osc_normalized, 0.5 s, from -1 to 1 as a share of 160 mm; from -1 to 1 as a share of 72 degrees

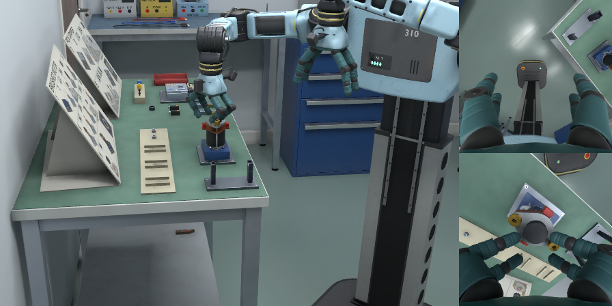R 430 -374 108, 1 0 -100, 16 99 0, 37, tips 18 -27 111, 19 26 111, -19 26 111, -19 -26 111. L 408 -52 273, 0 0 -100, 0 -100 0, 112, tips 19 66 131, 19 -66 131, -19 -66 131, -19 66 131. Base. Camera 1591 556 657, -74 -55 -40, -60 80 2

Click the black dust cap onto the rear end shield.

[-0.002, 0.000, 0.231, 0.000, 0.000, 0.000, 0.33, 0.000, 0.000, 0.000, 0.000, 0.000, 0.000, 0.000, 0.000, 0.000, 0.000, 0.000, 0.000, 0.000, 0.000, 0.000, 0.000, 0.000, 0.000, -1.00, 0.000, 0.000, 0.000, 0.000, 0.000, 0.000, 0.000, 0.000, 0.000, 0.000, 0.000, 0.000, 0.000, 0.000, 0.000]
